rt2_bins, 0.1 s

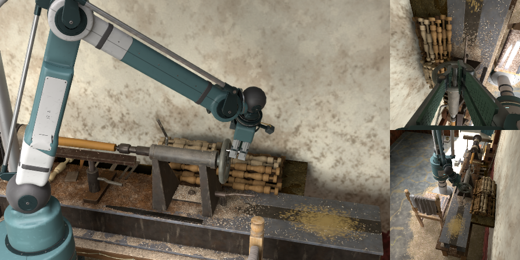R 773 127 277, -1 43 -90, -42 -82 -39, 14. Camera 246 -1465 1274, 19 86 -48, 97 -23 -1

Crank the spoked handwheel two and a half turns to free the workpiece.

0 123 119 117 128 128 128 255
